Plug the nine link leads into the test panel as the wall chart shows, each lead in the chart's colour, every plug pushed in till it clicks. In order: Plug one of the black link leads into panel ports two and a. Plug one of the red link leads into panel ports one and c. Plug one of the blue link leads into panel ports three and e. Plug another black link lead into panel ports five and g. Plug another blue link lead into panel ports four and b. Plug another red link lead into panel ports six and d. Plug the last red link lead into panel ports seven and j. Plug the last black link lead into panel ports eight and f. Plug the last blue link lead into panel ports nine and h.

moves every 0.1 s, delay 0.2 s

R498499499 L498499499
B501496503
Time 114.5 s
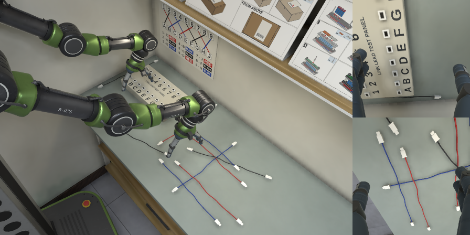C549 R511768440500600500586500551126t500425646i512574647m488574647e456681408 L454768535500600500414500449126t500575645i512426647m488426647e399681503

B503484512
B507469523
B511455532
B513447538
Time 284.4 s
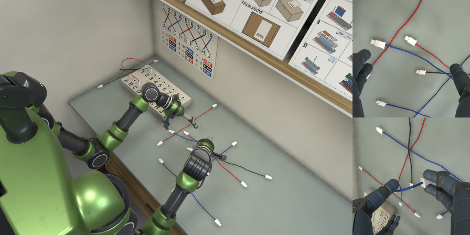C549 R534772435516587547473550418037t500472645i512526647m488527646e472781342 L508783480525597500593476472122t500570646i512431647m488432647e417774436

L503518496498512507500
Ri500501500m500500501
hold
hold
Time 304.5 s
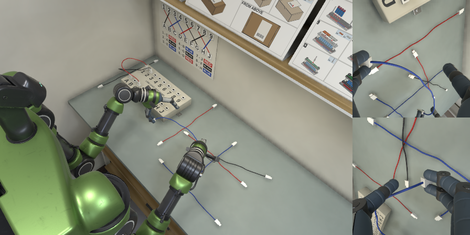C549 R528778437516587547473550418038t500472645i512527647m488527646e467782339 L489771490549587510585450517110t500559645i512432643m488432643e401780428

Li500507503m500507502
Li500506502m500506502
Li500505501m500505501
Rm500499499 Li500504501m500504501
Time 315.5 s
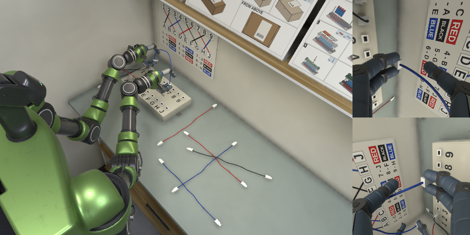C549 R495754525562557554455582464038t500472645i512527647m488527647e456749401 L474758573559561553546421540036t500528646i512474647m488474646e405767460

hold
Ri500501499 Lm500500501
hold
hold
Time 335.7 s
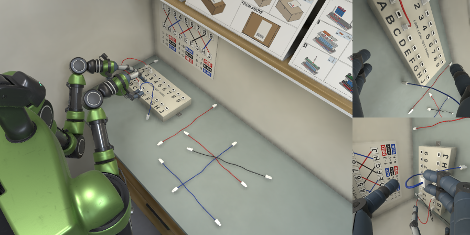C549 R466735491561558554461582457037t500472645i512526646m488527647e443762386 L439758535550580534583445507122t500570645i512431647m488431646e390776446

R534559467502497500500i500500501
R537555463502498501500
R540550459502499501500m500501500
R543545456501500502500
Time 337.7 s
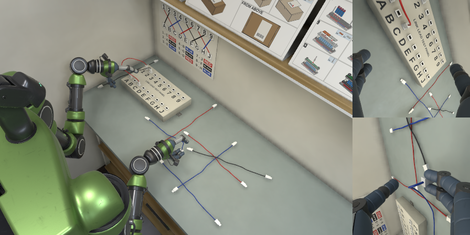C549 R509780449562558553456581462038t500472645i512527647m488527647e460783329 L440759534550580533584446506122t500570645i512431647m488431646e390776446

R498499501 L554531454498526515500
R498499501 L556532450498529516500
R498499501 L555533450498531518500
R498499502 L553535450497532519500
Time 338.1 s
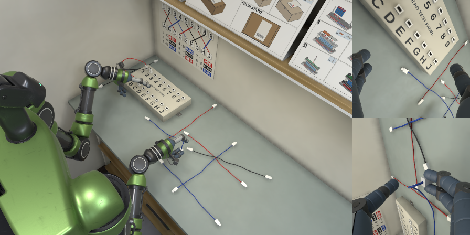C549 R509780450562558552456581462038t500472645i512527647m488527647e460783330 L455768522544587521590458487122t500570645i512431647m488431646e395776445

R497499502 L548537452496532520500
R497499502i500499499 L542539455494531520500
R497499501m500499499 L531536464493527518500
R498499501 L520532475492520516500
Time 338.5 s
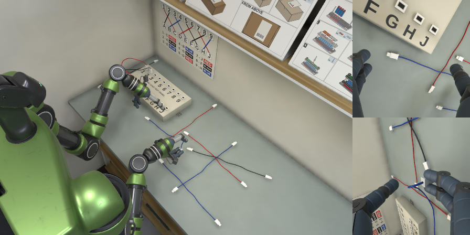C549 R508780451562558552456581462038t500472645i512527647m488527647e460783331 L472780506528596504587476456122t500570645i512431647m488431646e404775445

L509521485494512510500
L503511493497506505500
Ri500501500 L500503497
hold
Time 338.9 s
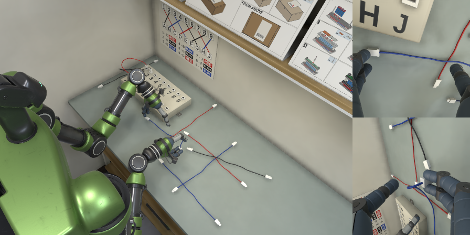C549 R508780451562558553456581462037t500472645i512526646m488526646e460783332 L478790497511599492578486439122t500570645i512431647m488431646e412772448

Ri500501501m500501501
hold
hold
R499500499
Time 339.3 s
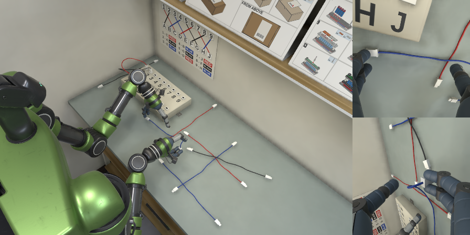C549 R508780451562558553456581462038t500472645i512527646m488527646e460783332 L478791497511599491578486438122t500570645i512431647m488431646e412771448

R499500500 L500500500
hold
hold
hold
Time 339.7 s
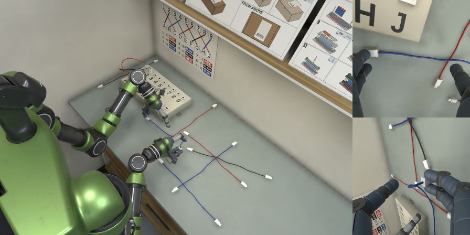C549 R507780451562558553456581462038t500472645i512527647m488527647e460783332 L478791497511599491578486438122t500570645i512431647m488431646e412771448

Ri500499500 L503504498
L506508496
L506509496
Rm500499499 L504507497
L501505498
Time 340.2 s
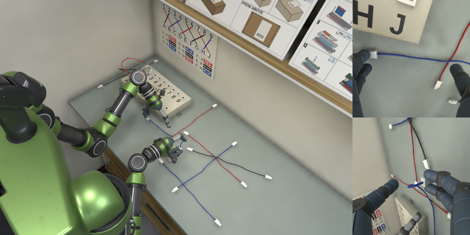C549 R507780452562558553456581462038t500472645i512527647m488527647e460783332 L479792497511599491578486439122t500570645i512431647m488431646e413771448

Ri500500499 L500505499
L499505499
L499505499
L499506499
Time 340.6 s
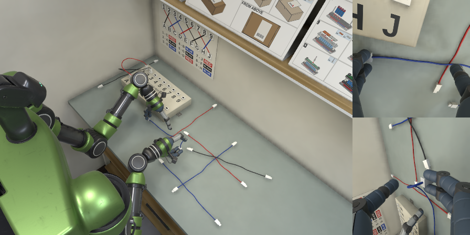C549 R507780452562558553456581462037t500472645i512526647m488526646e460783332 L480795497511599491578486438122t500570645i512431647m488431646e413772447

L499507499
L499508498
Rm500501501 L499510498
Ri500500501 L499512498m500501501
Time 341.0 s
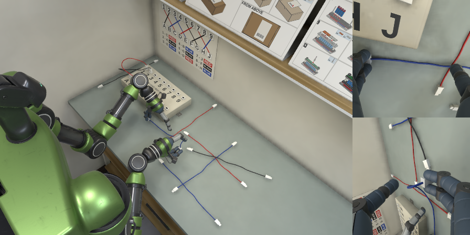C549 R507780452562558553456581462037t500472645i512527646m488526646e460783332 L480796497511599491578486438122t500570645i512431647m488431646e412772447

L498514498
L498516497i500502501
L497519497
L497519497i500503501m500504501
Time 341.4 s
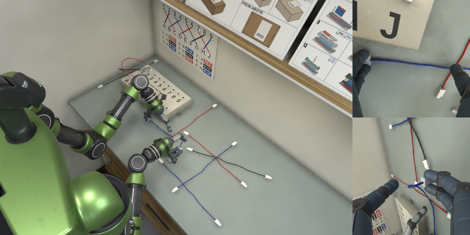C549 R507780451562558553456581462038t500472645i512527647m488527647e460783332 L480798496510599493578488438124t500570645i512429646m488429646e412772446

L497521497i500504501m500504502
Li500504502m500505502
L496517498i500505502m500506503
L497511499
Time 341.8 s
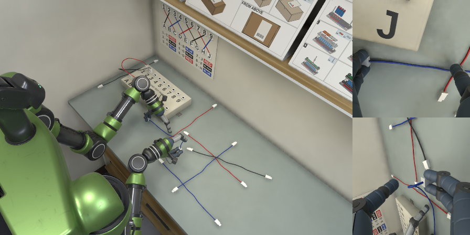C549 R508780451562558553456581463038t500472645i512527647m488527647e460783332 L480799496507600496578492438125t500570645i512428645m488428645e412772445

L497504500i500507503m500507504
Ri500500499 L498498500m500507504
Rm500499499 L499494500494500495500
L500491500i500506502m500506502
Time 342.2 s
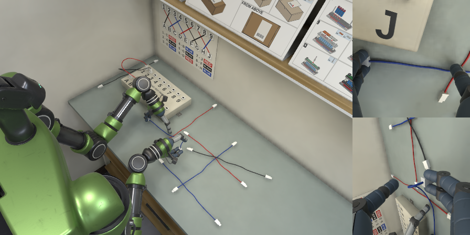C549 R508780451562558553456581462038t500472645i512527647m488527647e460783332 L480799496506600496578493438124t500570645i512429646m488429646e413772445

L501489499
L501490499498500497500i500503501
L500493499m500501500
Li500499500m500499500
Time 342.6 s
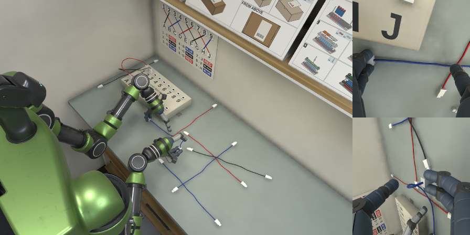C549 R507780452562558553456581462037t500472645i512527646m488526646e460783332 L480797497509599492578488438118t500570645i512435648m488435648e413772447

Li500498499m500498499
Ri500500501m500500501 Li500497499
Li500497499m500497499
Li500497499m500497499
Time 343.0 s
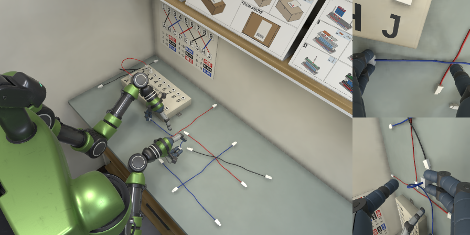C549 R507780452562558553456581462037t500472645i512527646m488526646e460783332 L480796497511599491577486438118t500570645i512435648m488435648e413772447

Li500497499
L500494499i500497499m500498499
L500488498
L501480497m500499499
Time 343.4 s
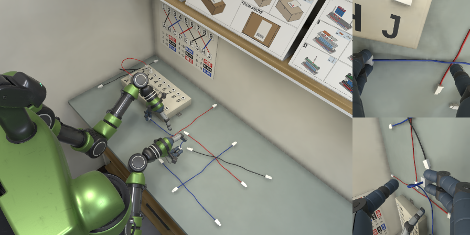C549 R507780452562558553456581462038t500472645i512527647m488527647e460783332 L480796497511599491577486438121t500570645i512432647m488432647e413772447

Rm500501500 L501477496
L502481496
L501488497
Rm500500499
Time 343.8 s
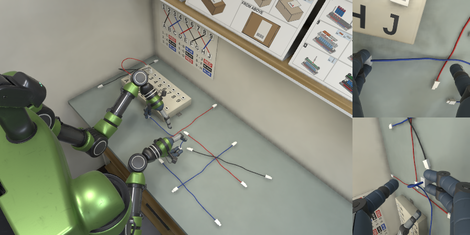C549 R507780452562558553456581462038t500472645i512527647m488527647e460783332 L480791496511599491577486438123t500570645i512430647m488430646e413771448

Ri500500499
hold
Lm500501501
hold
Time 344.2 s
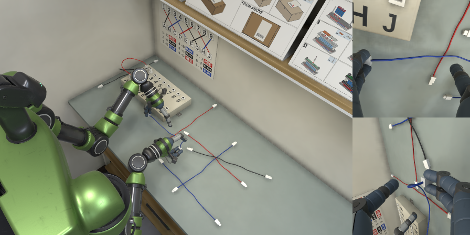C549 R507780452562558553456581462038t500472645i512527647m488527646e460783332 L481788496511599491577486438123t500570645i512430646m488430646e414771449

R499498499
R500491499502500501500 L500491500503496498500i500501500
R499482499503501502500 L500481502506491495500
R498476498503502504500 L498473505508483493500m500501500
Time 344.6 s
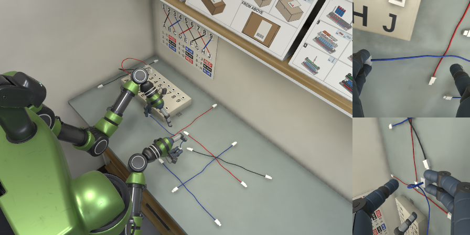C549 R507780452562558553456581462038t500472645i512527646m488527646e460783332 L481788496511599491577486438123t500570645i512430646m488430647e414771449

R495474497502502506500 L495470507508476491500
R493480498500501507500i500499501m500500501 L491473509505470491500
R491487500498500508500 L487478510503468490500
R489495501495499509500 L483484511501467490500i500499500
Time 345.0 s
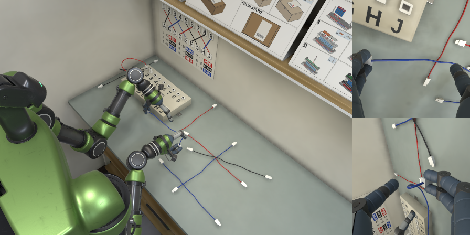C549 R507774451561559553452581465038t500472645i512527646m488527646e460783334 L481781498517598500585485450122t500570645i512431647m488431647e412772446

R487501502493499509500 L480488512499467490500
R485505502491498509500 L476492512498467489500
R484507503491497508500 L473494511497468488500
R483510504490495508500 L469495510497468488500
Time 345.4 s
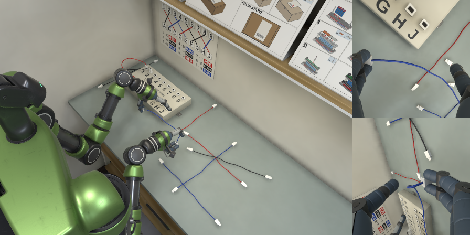C549 R504771452554567551445574462038t500472645i512527647m488527647e460782338 L476775502526596510596476483122t500570645i512431647m488431647e406776440

R482511504489495508500i500500499 L466496509497468488500
R480512504488494508500 L463496508497468487500
R478512504488493508500 L460496507497469487500
R479509504489493507500m500500499 L462495505498473487500
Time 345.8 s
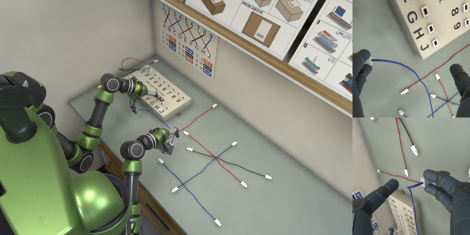C549 R498775453546577545440564452038t500472645i512527647m488527647e460782342 L467773506534592518591463519122t500570645i512431647m488431647e398780432

R481506503492493505500 L466494503499478490500
R487502501495495503500 L477495501500486493500
hold
R497500499499499501500
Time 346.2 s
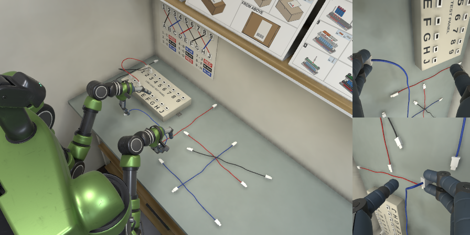C549 R491778454537585538440553440037t500472645i512527646m488527646e460781347 L455772508540588527574452547122t500570645i512431647m488431647e391782421

hold
Ri500501500
hold
Rm500500501
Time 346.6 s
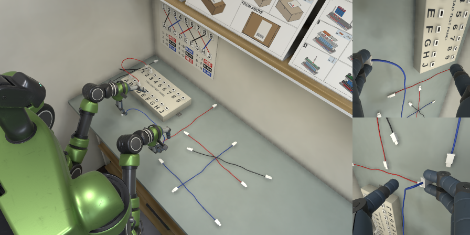C549 R489779455535586537441550437038t500472645i512527646m488527646e460781347 L452771508541586530569450551122t500570645i512431647m488431647e389782418

Ri500500501
Rm500500501 L500499498
hold
hold
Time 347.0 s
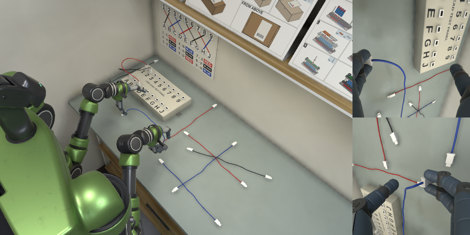C549 R489779455534586537441550437038t500472645i512527646m488527647e460781348 L452771508541586530570450551122t500570645i512431647m488431647e389782418

hold
L499498498t500492500
Ri500500499 L498498498t500493501i500502501m500503501
Rm500500499 Lt500485504i500512503m500512503
L499498498t500474504i500523504m500523504
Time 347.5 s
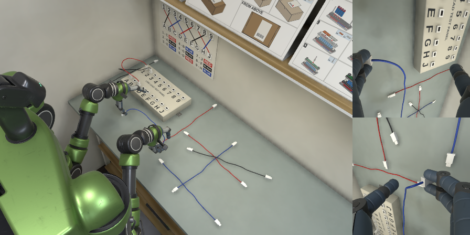C549 R489779455534586537441550437038t500472645i512527647m488527647e460781348 L452771508541586530570450551121t500569645i512431647m488431647e389782418

Rm500500499 Lt500464501i500531503m500531503
L500498499t500470499
L500498499t500476493i500522497m500522497
Lt500513497i500497496m500497496
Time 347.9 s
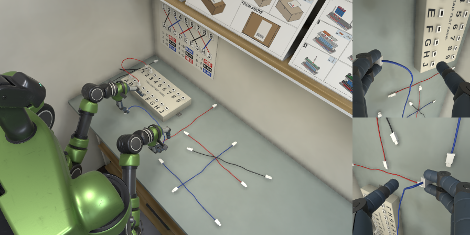C549 R489779455534586537441550437038t500472645i512527646m488527646e460781347 L451771508541586530570450551075t500543650i512451650m488450650e389783418

Lt500527498i500482495m500482495
Lt500533500i500469495m500469495
Rm500500501 Li500472495m500473495
Li500479496m500480496
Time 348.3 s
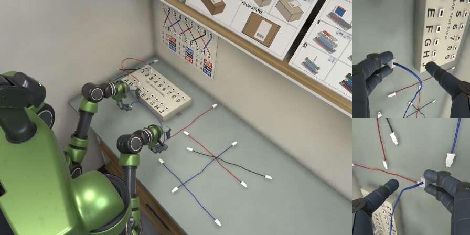C549 R489779455534586537441550437038t500472645i512527646m488527646e460781347 L451771508541587530570450551061t500538646i512460648m488460647e389782418

Lt500496500i500498500m500498500
Lt500495500i500506503m500507503
Ri500499501 L500498499t500495500
L500497499t500495500i500505502
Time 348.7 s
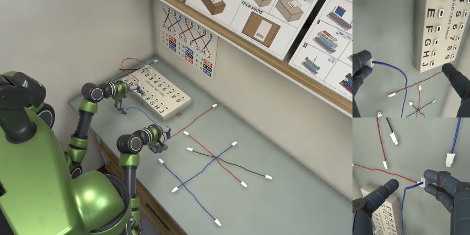C549 R489779455534586537441550437038t500472645i512527646m488527647e460781347 L451771508541586530570450551107t500557645i512433643m488433643e389782418

Lt500497500i500505501m500506501
Lt500486500i500513502m500514502
L500498499t500473497i500523501m500524501
Lt500465493i500529499m500530499
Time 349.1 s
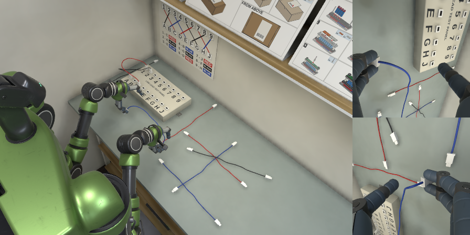C549 R489779455534586537441550437038t500472645i512527647m488527647e460781347 L451770508541586530570450551091t500550646i512442646m488441646e390782419

Ri500500499 Lt500509500i500501499m500502499
Rm500500499 Li500491499m500492499
Li500483499m500485499
L499499498i500488498m500489499
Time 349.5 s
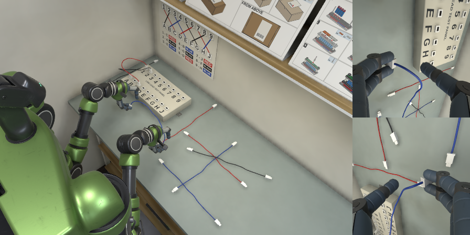C549 R489779455534586537441550437038t500472645i512527647m488527647e460781347 L451770508541586530570450551040t500523642i512467647m488466647e390782419

Lt500503500i500492499
Lt500495500i500498500m500498500
Ri500501500 L500498499t500495500i500501501
Lt500495500
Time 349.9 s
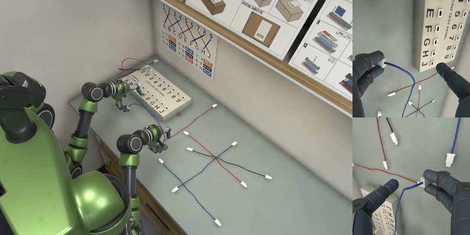C549 R489779455534586537441550437037t500472645i512527646m488527646e460781347 L451770508541586530570450551081t500548645i512450646m488449646e390782419

Lt500495500
Rm500500501 Lt500495500m500501501
Lt500497500i500503500m500504501
Lt500487498i500512500m500513500
